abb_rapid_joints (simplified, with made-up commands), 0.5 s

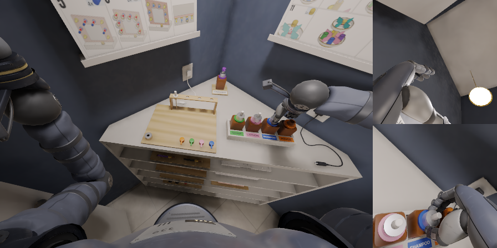R joints 117 78 -121 127 -125 87 -82, 457 -392 988, 1 0 -100, 69 -73 0, 25, tips 14 26 124, 24 66 126, 6 66 125, -10 40 61, -21 40 54. L joints 31 13 8 141 -27 1 108, 343 218 1436, 32 -63 70, 21 -68 -71, 96, tips 15 12 123, 21 -106 124, 4 -106 125, -13 -107 122, -28 -104 102. Torso joints 688. Camera 125 -4 1393, 62 -3 -78, -4 -100 0
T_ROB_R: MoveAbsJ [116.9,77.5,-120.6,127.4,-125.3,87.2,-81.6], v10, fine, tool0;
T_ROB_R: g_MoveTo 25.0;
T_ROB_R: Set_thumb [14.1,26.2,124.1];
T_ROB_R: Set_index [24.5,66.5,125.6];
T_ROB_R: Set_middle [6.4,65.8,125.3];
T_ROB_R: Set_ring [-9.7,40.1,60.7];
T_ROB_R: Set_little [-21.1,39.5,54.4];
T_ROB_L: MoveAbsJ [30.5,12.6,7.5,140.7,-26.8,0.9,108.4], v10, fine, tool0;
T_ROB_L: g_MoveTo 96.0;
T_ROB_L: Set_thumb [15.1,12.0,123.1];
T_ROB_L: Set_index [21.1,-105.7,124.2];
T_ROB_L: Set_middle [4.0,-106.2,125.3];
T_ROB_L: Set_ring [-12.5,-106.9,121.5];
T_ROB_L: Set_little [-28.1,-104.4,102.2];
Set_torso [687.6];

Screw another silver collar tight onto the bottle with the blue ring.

T_ROB_R: MoveAbsJ [110.4,58.0,-117.2,107.8,-99.4,110.8,-27.1], v200, fine, tool0;
T_ROB_R: g_MoveTo 10.1;
T_ROB_R: Set_thumb [17.3,46.1,118.2];
T_ROB_R: Set_index [22.4,55.0,122.5];
T_ROB_R: Set_middle [6.1,56.1,122.0];
T_ROB_R: Set_ring [-9.7,41.0,57.2];
T_ROB_R: Set_little [-21.3,40.9,51.7];
T_ROB_L: MoveAbsJ [30.5,12.5,7.4,140.7,-26.8,0.9,108.4], v10, fine, tool0;
